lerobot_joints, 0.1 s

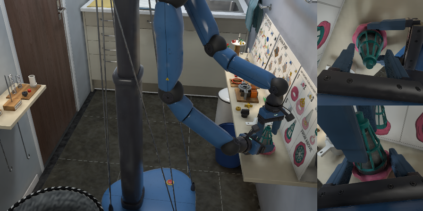R joints 8 -5 61 96 -46 62, 489 -114 841, 72 62 -32, 65 -76 0, 80. L joints -38 31 51 0 -82 152, 497 -105 887, 0 0 -100, -91 -42 0, 66. Torso joints 819. Base. Camera 147 -1222 1689, -9 84 -53, 99 12 2
{"right_j1.pos": 8.3, "right_j2.pos": -4.8, "right_j3.pos": 61.5, "right_j4.pos": 95.6, "right_j5.pos": -45.7, "right_j6.pos": 61.6, "right_grip.pos": 85, "left_j1.pos": -37.5, "left_j2.pos": 30.9, "left_j3.pos": 51.1, "left_j4.pos": -0.1, "left_j5.pos": -82.1, "left_j6.pos": 152.1, "left_grip.pos": 70, "t1.pos": 818.5, "forward.pos": 0.0, "left.pos": 0.0, "turn_left.pos": 0.0}

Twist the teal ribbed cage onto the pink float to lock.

{"right_j1.pos": 8.0, "right_j2.pos": -4.6, "right_j3.pos": 60.8, "right_j4.pos": 94.9, "right_j5.pos": -44.9, "right_j6.pos": 61.9, "right_grip.pos": 85, "left_j1.pos": -37.4, "left_j2.pos": 31.2, "left_j3.pos": 50.5, "left_j4.pos": -0.2, "left_j5.pos": -81.8, "left_j6.pos": 152.4, "left_grip.pos": 27, "t1.pos": 818.0, "forward.pos": 0.0, "left.pos": 0.1, "turn_left.pos": 0.0}
